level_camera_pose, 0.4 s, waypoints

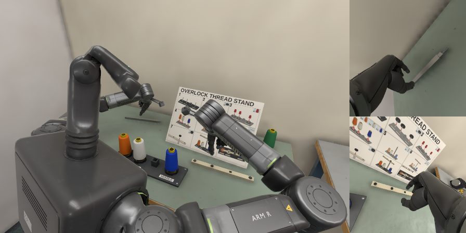R 162 446 572, 0 100 0, 65 0 76, 17, tips 15 24 124, 15 69 125, 7 43 74, -10 40 66, -21 39 59. L -195 532 1043, -45 89 10, -23 -1 -97, 16, tips 15 -25 125, 16 -68 126, 6 -44 74, -10 -40 66, -22 -39 60. Base. Camera 1333, 1 47 88, 100 -1 0
R541612393500600500565500576017t500500500i500500500m500500500r500500500l500500500 L451633511455589510477499403016t500500500i500500500m500500500r500500500l500500500 B500500500

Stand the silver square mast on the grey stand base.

Ri501499501 L451640511454588510478499402016t500501500m500500499
